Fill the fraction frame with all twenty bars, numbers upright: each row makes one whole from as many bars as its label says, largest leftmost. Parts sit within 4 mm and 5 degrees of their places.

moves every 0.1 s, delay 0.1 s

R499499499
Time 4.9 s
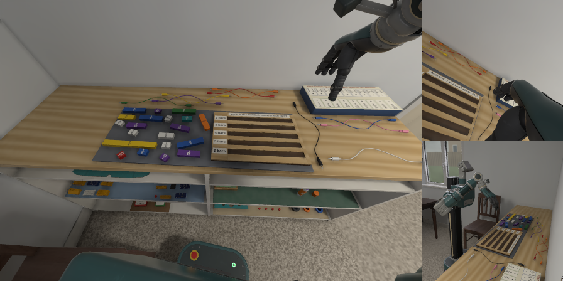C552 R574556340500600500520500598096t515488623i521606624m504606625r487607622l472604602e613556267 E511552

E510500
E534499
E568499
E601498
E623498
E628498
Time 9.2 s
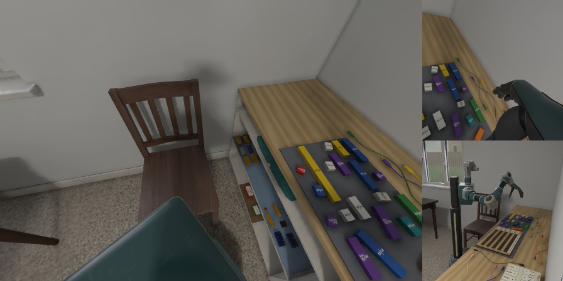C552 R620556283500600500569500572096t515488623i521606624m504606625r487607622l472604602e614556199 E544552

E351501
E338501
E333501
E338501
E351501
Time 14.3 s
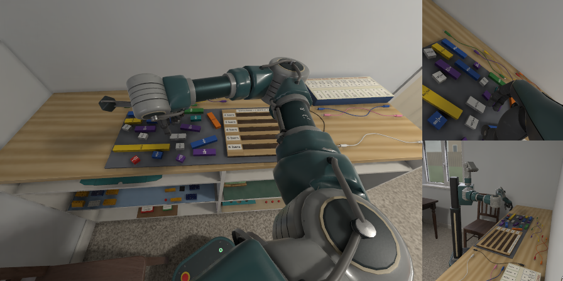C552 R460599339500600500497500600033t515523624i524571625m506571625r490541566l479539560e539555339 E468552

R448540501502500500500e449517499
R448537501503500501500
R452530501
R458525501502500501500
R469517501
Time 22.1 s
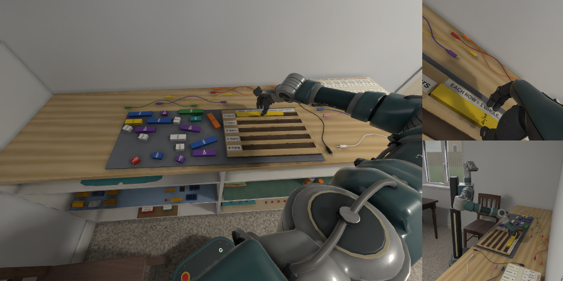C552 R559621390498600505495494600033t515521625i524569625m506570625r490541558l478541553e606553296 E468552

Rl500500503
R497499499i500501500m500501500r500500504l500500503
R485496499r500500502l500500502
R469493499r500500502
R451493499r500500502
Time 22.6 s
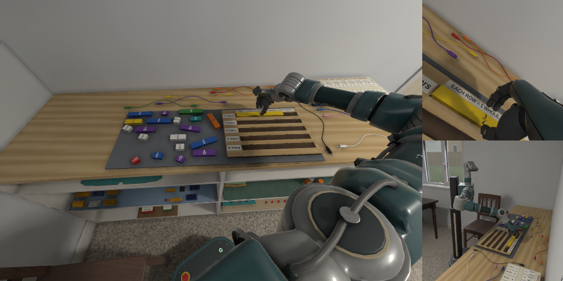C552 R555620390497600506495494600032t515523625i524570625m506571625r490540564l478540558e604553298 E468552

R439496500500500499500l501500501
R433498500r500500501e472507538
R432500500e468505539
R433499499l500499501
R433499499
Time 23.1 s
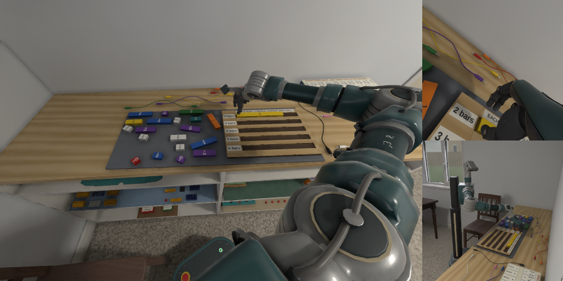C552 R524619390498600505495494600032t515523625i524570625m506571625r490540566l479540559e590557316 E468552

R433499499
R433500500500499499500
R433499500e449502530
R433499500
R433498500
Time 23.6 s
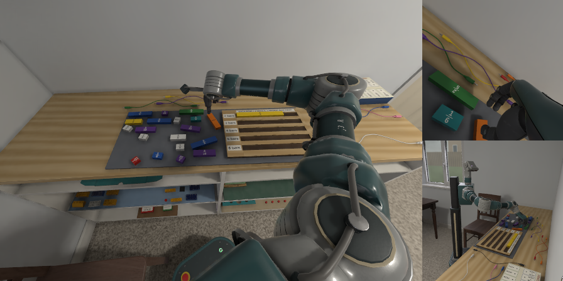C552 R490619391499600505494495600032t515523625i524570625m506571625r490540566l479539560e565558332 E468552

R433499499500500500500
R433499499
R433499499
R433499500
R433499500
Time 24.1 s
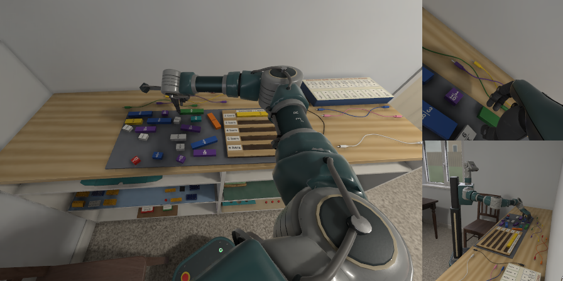C552 R456618391499600504494496600032t515523625i524570625m506571625r490540566l479539560e533560339 E468552

R433499500501500499500
R434499499
R440500499
R448502499
R462505500
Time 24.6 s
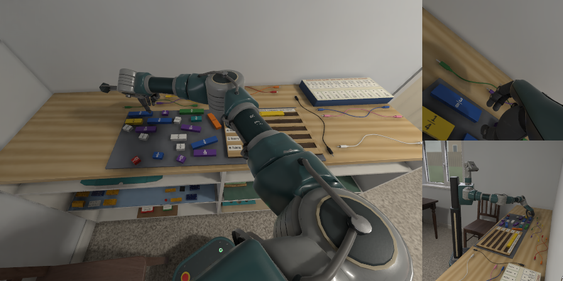C552 R424619392500600504494496600032t515523625i524570625m506571625r490540566l479539560e500562332 E468552

R475506500
R489504500
hold
hold
hold
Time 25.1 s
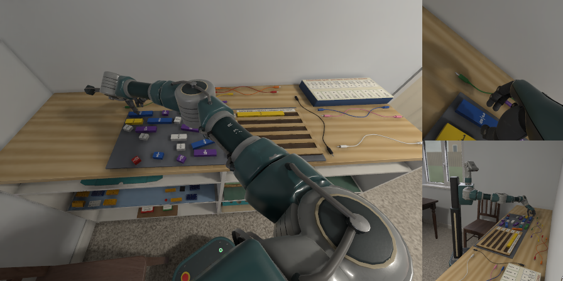C552 R414621392500600505494495600032t515523625i524570625m506571625r490540566l479539560e491563327 E468552

R500508500
R500517500500499500500
R500518499
R501512499t500504500i500497500m500497500
Rt500506500i500495500m500495500
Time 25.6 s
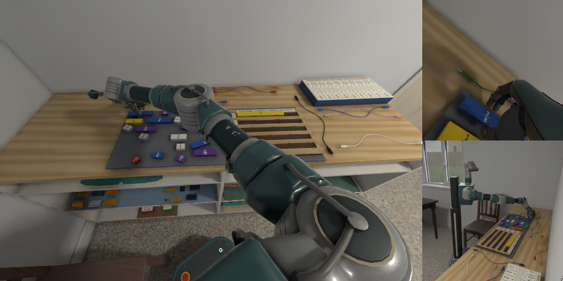C552 R414627393500600505493495600032t515523625i524570625m506571625r490540566l479539560e490566326 E468552

Rt500506500i500495500m500495500
Rt500505500i500495500m500495500
R500498499t500508498i499496499m500497499r500500499l500500499
R500493499t501516495i498493498m500494497r500500497l501500497
R500487498t502520493i498492497m499492496
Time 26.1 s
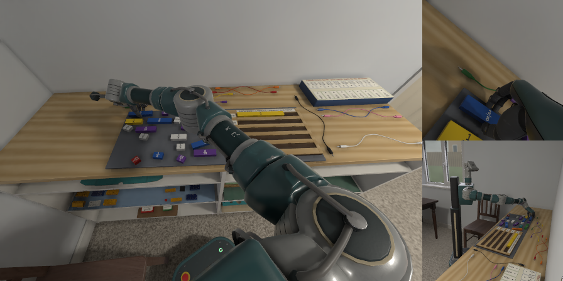C552 R414627393500600505493495600022t515528625i524566626m507566626r490540566l479539559e490566326 E468552

R501479498t502518494i499491497r500500497l501501497
R501476498t502519494i499490497m499491497r500500497l501500497
R500483498r500500497l500500498
R499493498t502519493m500491496r500500497l500500498
hold
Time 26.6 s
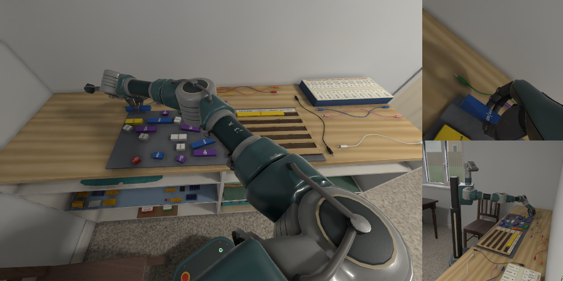C552 R414619393500600505493495600021t515530624i524566625m506566625r490540561l479539555e491562328 E468552

Rr500501497l500501498
R503499498
R515496495
R531494493t501519494r499501498l500501499
R549494489
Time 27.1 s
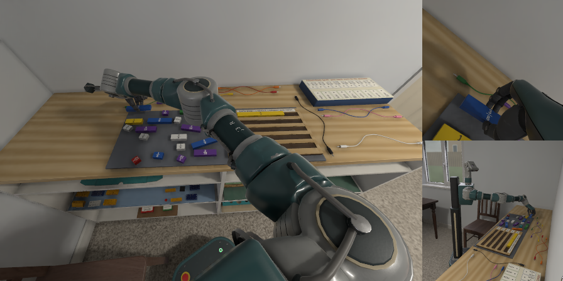C552 R418618392500600505493495600021t515530624i524566625m506566625r490541557l479540552e500561332 E468552

R561497486500501500500
R568499485r500502499l500501499
R569500484
R568500484
R568500484
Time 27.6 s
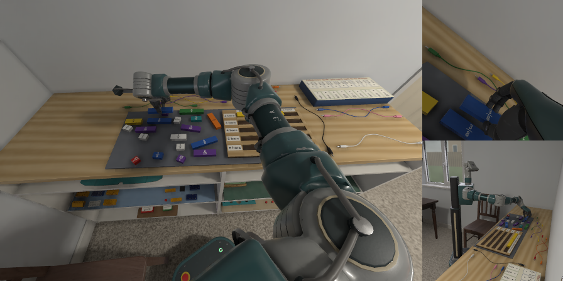C552 R449617385499600506494494600021t515530624i524566625m506566625r490543556l478542551e535559339 E468552

R568500485
R568500485500501500500
R568500485
R568500484
R568499485
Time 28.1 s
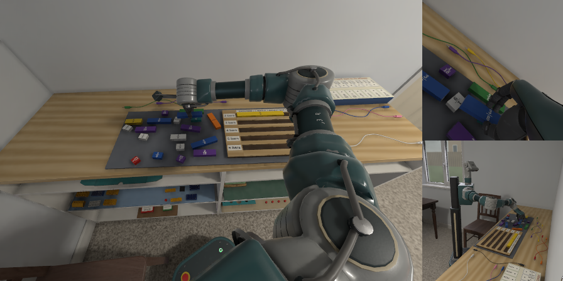C552 R483617378499600507495493600021t515530624i524566625m506566625r490543556l478542551e569558331 E468552

R567499485
R567500485
R567500484500501499500
R567500485
R566499485500501500500
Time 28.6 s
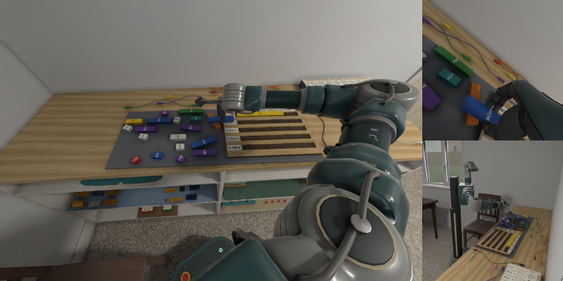C552 R518617371500600507496493600021t515530624i524566625m506566625r490543556l478542551e597556309 E468552

R560501486
R552504488
R538508491
R525509494
R512506497
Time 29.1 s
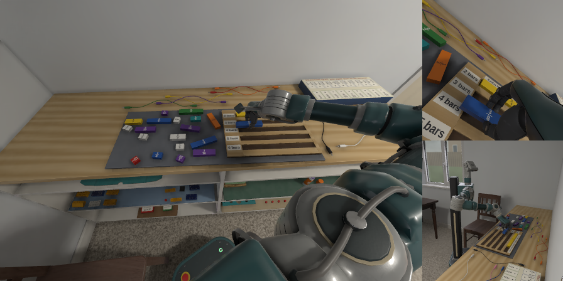C552 R544620366499600507496493600021t515530624i524566625m506566625r490543556l478542551e610552289 E468552

hold
hold
R499499499
R499500499
R500503499
R500507499500501500500
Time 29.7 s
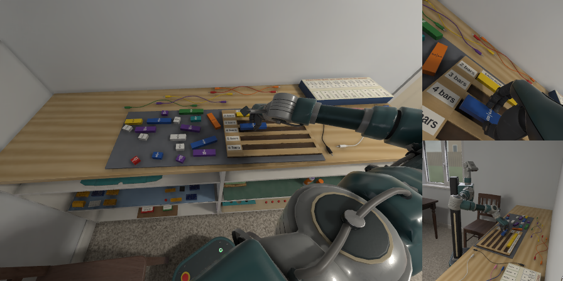C552 R546621365500600506496494600021t515530624i524566625m506566625r490543556l478542551e610552288 E468552

R499509499
R498508499
R499506499
R499504499t501514496i499492498m500494498
Rt500505499i500497499m500498499
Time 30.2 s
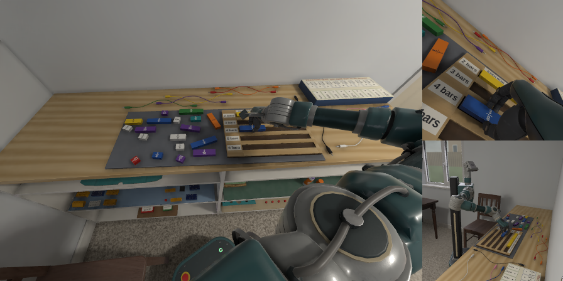C552 R545625365500600506497494600021t515530624i524566625m506566625r490543556l478542551e609552289 E468552

R498501499t500499500i500501500m500501500
Ri500501500m500501500
Rt501498500i500502500m500501500
Rt501497500i500502500m500502500
Rt501496500i500502500m500502500
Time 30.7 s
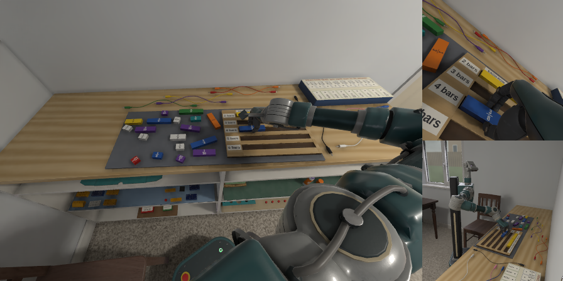C552 R545625365500600506497494600024t514529624i524568625m506568625r490543556l478542551e609552290 E468552

hold
Rt501496501m500500499
Rt501496501m500499500
Rt501496501m500499500
R500500500t501495501
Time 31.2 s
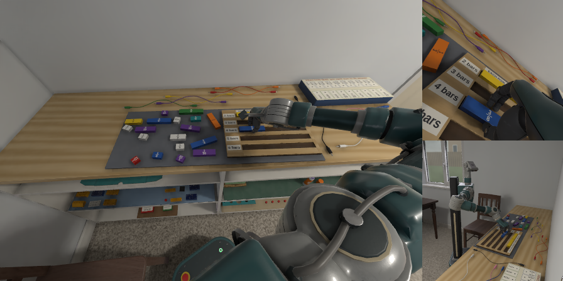C552 R545625365500600506497494600027t515527623i524570625m506569625r490543556l478542551e609552290 E468552

R500497501
R499490500
R499484500r500499501l500500501
R500487499t500501500m500501500r500498504l500498504
Rl500499503
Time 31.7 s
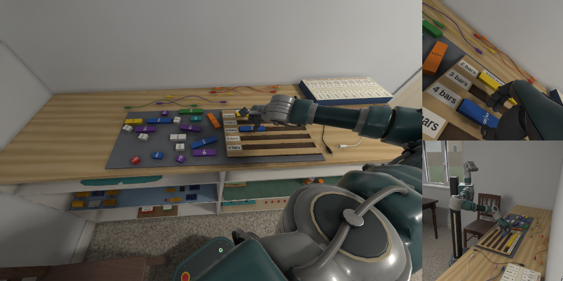C552 R545621366500600506497494600031t515523624i524570625m506569625r490543556l478542551e610552289 E468552

Rr500499506l501498505
R499499499l500500503
R497498499t500499500i500501500m500501500r500500504l500500503
R485495501r500500502l500500502
R469493503r500500502
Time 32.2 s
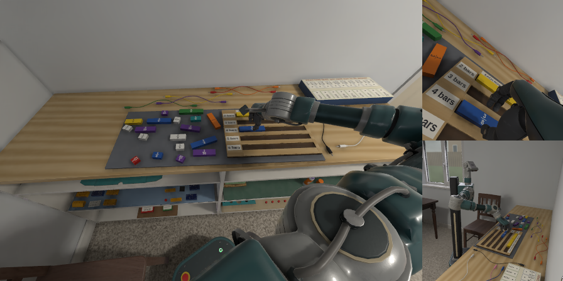C552 R544620366500600506497494600032t515523624i524570625m506570625r490541564l478540557e609552290 E468552

R450494506l501500501
R437497508r500499501l501500501
R431499509r500499501e458508558
R431500508l500499501
R432498509500501500500
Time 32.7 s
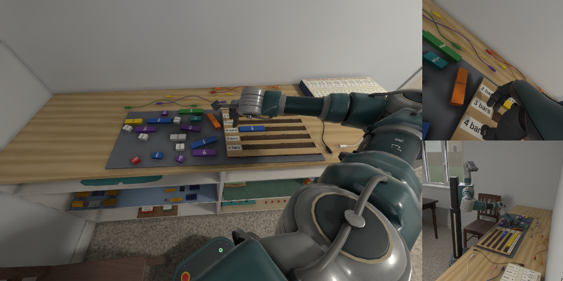C552 R517619370499600506497494600032t515523624i524571625m506571625r490540566l479540559e591556315 E468552

R432500507
R432499508
R432499508
R432499508500500499500
R431499508
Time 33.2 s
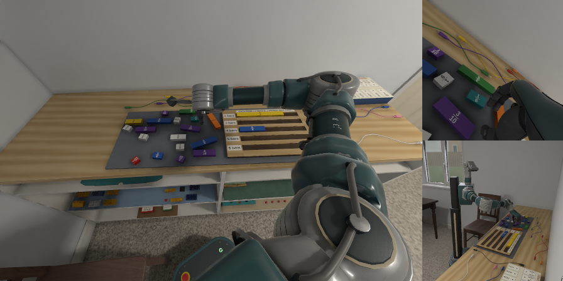C552 R482619375499600505498495600032t515523624i524571625m506571625r490540566l478539560e561560334 E468552

R431499508500501500500
R433499508e435502510
R439500507e438501505
R447502506
R461505504
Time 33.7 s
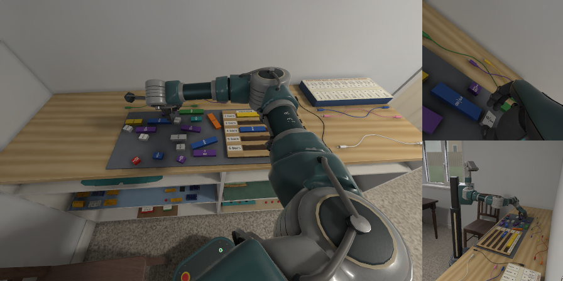C552 R449619379500600504499496600032t515523624i524571625m506571625r490540566l478539560e529561339 E468552

R475506503
R488504501
hold
hold
hold
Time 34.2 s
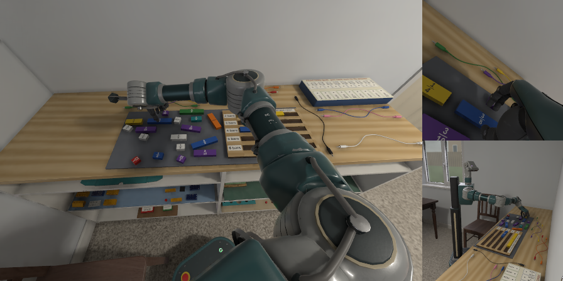C552 R440621381500600505499495600032t515523624i524571625m506571625r490540566l478539560e522562338 E468552

hold
R500509499
R500517499
R500519499
R500512499t500503500i500497500m500498500
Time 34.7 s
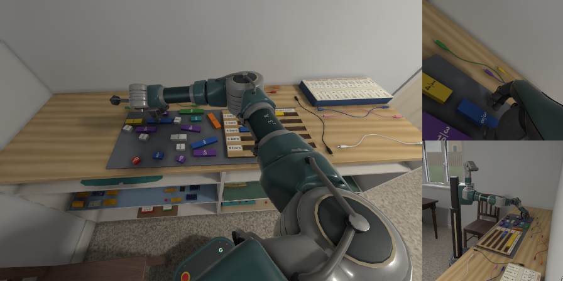C552 R440626381500600505499495600032t515523624i524571625m506571625r490540566l478539560e521565338 E468552

R500505499t500505500i500495500m500496500
Ri500495500
Rt500504500i500495500m500496500
R500498499t500501500i500496500m500496500
R500493499t500503499i500498499m500499500
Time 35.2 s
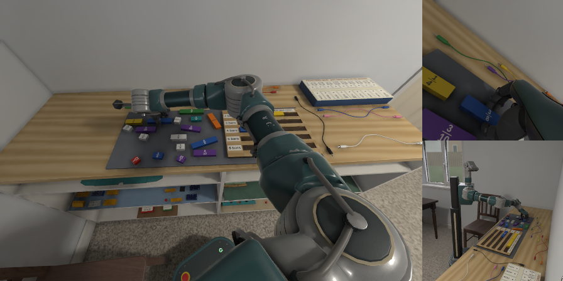C552 R440628381500600505499495600024t515527625i524566626m506566625r490540566l478539560e521565337 E468552

R500487498t501512497i499495498m500497499r500501498l501500498
R500479498t502520494i498492497m499494497r500500497
R500476499t502521493i498490497m499492496r500500497l501501497
R500483499i499488497m500491497r500500497
Ri499488497m500491497r500500497l501500498
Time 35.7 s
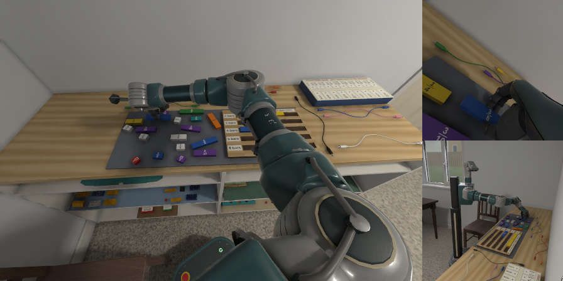C552 R440620381500600505499495600021t516529624i523565625m506565624r490540563l479540557e522561338 E468552

Rr500500497l500500498
Rr500500497l500500498
R502499498
R515496497r500501497l500501498
R531493496
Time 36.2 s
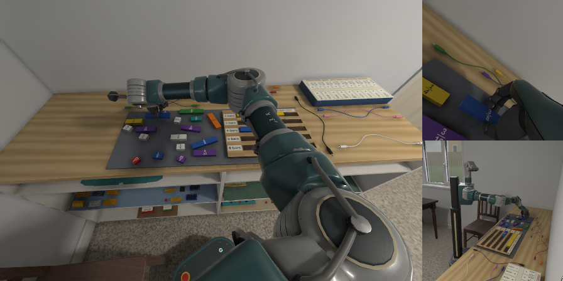C552 R441619380500600505499495600020t515529624i524565626m506565625r490540559l479540554e524561338 E468552

R550494494
R562497492500499500500r499501499l500501498
R568499492
R569499491
R568500491r500502499
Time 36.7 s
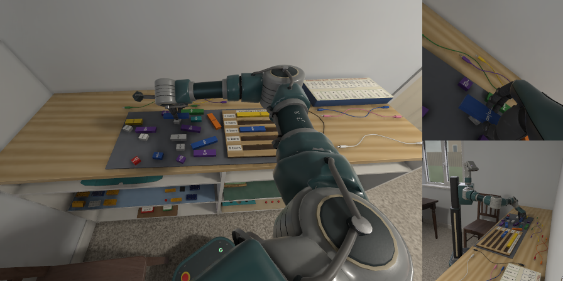C552 R469618378499600506498494600020t515529624i524565626m506565625r490542557l478541551e555559336 E468552

R568500491
R568500492
R569499492500499500500
R568499492
R568499492
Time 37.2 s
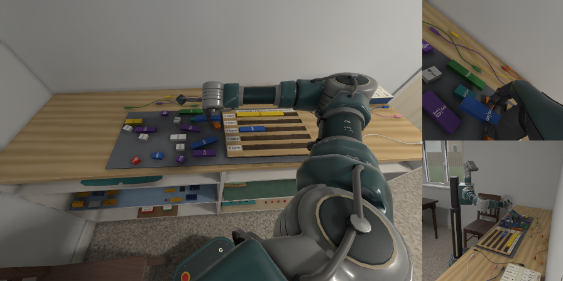C552 R504618374499600506497494600020t515529624i524565626m506565625r490543556l478542551e586557319 E468552

R568499492
R568499491
R568500491
R568500492
R568499492e528493444
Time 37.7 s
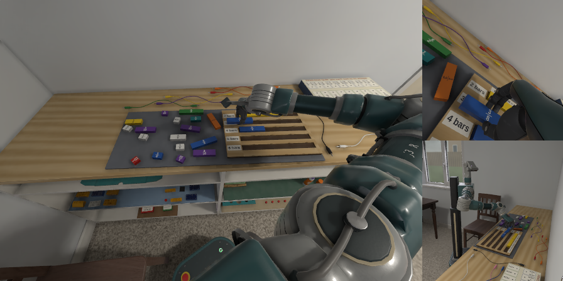C552 R538618370500600506497494600020t515529624i524565626m506565625r490543556l478542551e608553293 E468552

R567499492501499500500e522495445
R562502493e515495454
R554505494e510493464
R539507495
R525508496
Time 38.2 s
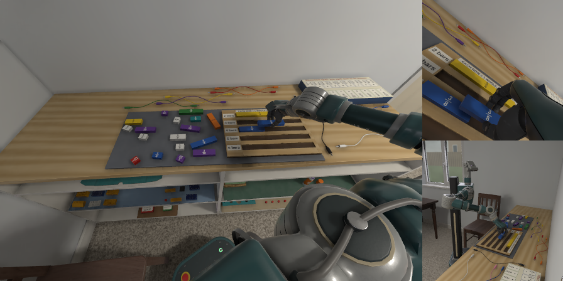C552 R570619367500600506496494600020t515529624i524565626m506565625r490543556l478542551e615550272 E468552

R512505498
hold
hold
hold
hold
hold
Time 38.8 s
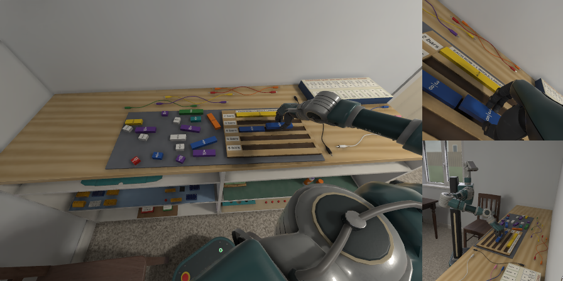C552 R574621366500600506496494600020t515529624i524565626m506565625r490543556l478542551e615549270 E468552

R498500500
hold
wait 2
R500504499500499500500
R500509499
R500510499500499499500
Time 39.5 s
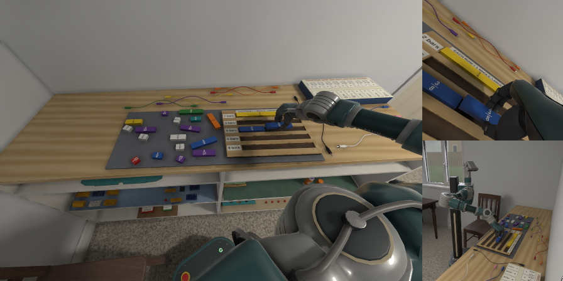C552 R574622367500600506495494600020t515529624i524565626m506565625r490543556l478542551e615549271 E468552

R499508500
R498506500
R497504499t501514496i499491497m500493497
R496502499t500505499i500497499m500498499
R494502499t500499500i500501500m500501500
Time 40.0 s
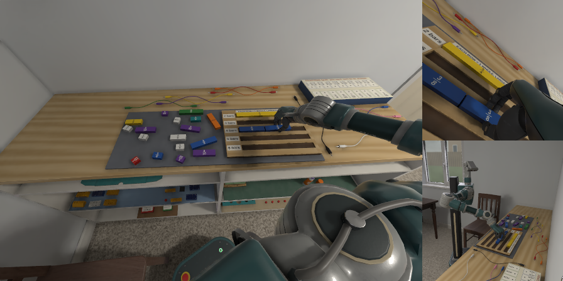C552 R574626367500600506495494600021t515529624i524565625m506565625r490543556l478542551e615550272 E468552

Ri500501500m500501500
Rt501498500i500502500m500502500
R498500500t502497500i500502500m500502500
R499498501t502496500i500503500m500503500
R499491501i500502500m500502500
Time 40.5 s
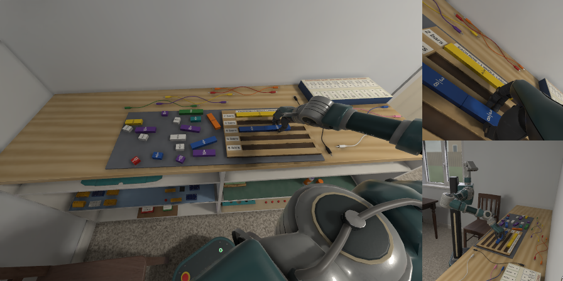C552 R573625367500600506495494600026t514526623i524568626m506568625r490543556l478542551e615550273 E468552

R499484500m500501500
R499487499i500501500r500499502l500499501
R499494499t500500501r500500504l501498505
Rr500499504l500499504
Rr500497504l500499503
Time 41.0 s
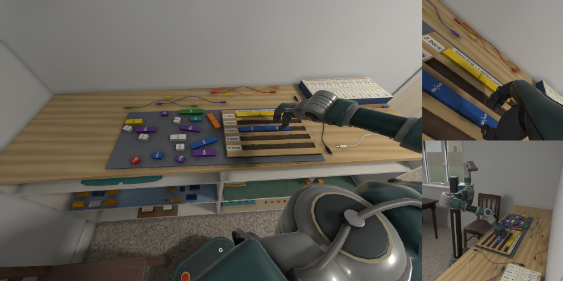C552 R573621367500600506495494600031t515524624i524570626m506570625r490543559l479540554e615549272 E468552

Rr500497504l500499504
Rr500499504l501499504
R491497501t500499500m500501501r500501503
R477494504r500500502e498507512
R458493507m500501500r500500502l500500501
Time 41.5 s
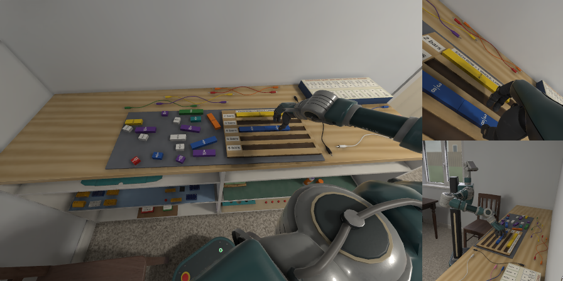C552 R571620368500600506495494600031t515524624i524570626m506570625r490541565l479539559e614550274 E468552

R443495510t500499500
R434498512499499500500
R432499512
R432500511
R432499511
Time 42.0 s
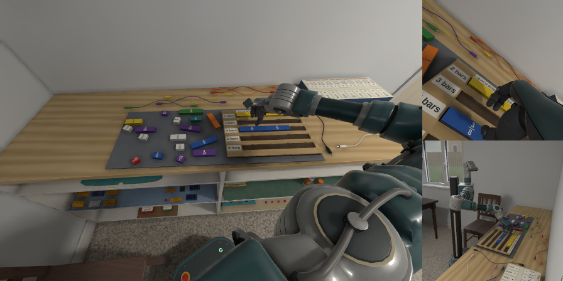C552 R541619373500600505494495600033t515523624i524570626m506571625r490540566l478539560e605554298 E468552

R432499511500499500500
R433499511
R433499511e453506546
R433499511e448503543
R436500511500499500500
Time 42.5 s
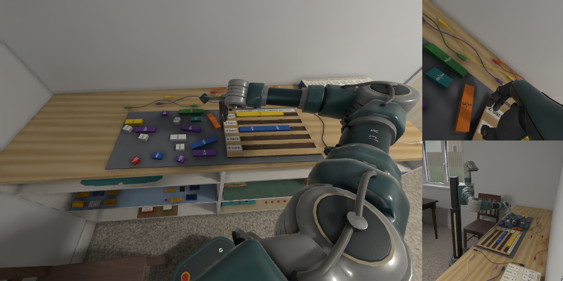C552 R507619380500600505493495600033t515523624i524570626m506571625r490540566l478539560e582557323 E468552

R442502509
R455504507
R468505504
R482505502
R492502500
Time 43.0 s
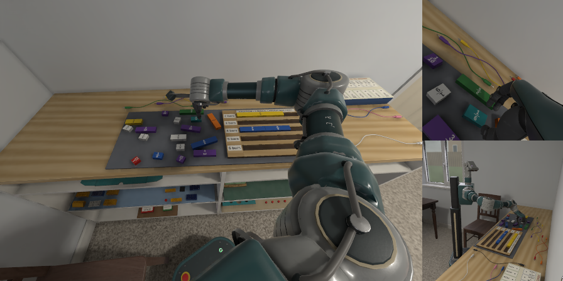C552 R484621384500600504492496600033t515523624i524570626m506571625r490540566l478539560e564560333 E468552

hold
hold
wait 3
R501499498
hold
hold
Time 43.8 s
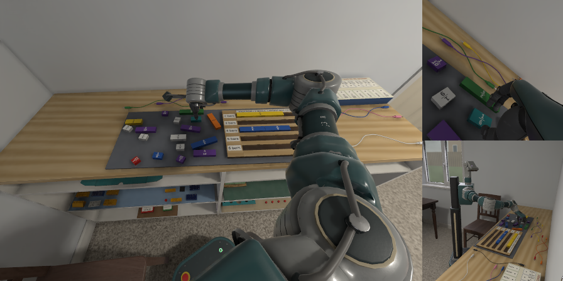C552 R483621384500600505492495600033t515523624i524570626m506571625r490540566l478539560e564560333 E468552

hold
R500509499
R499517498501500499500
R499519498
R499512499t500503500i499496500m500497500
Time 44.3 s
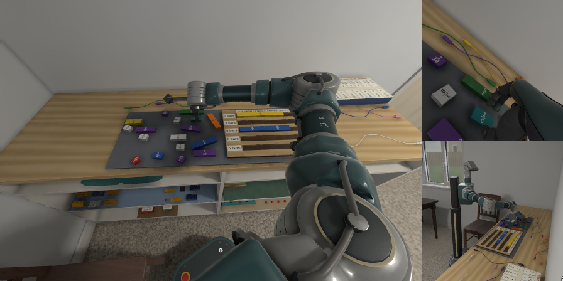C552 R483626384501600505492495600033t515523624i524570626m506571625r490540566l478539560e563562333 E468552

Rt500505500i499494500m500495500
Rt500505500i500494500m500495500
Rt500505500i500496500m500495500
R499498499t500501500m500499500
R499493499t501509497i499495498m500497498r500500499l501500499
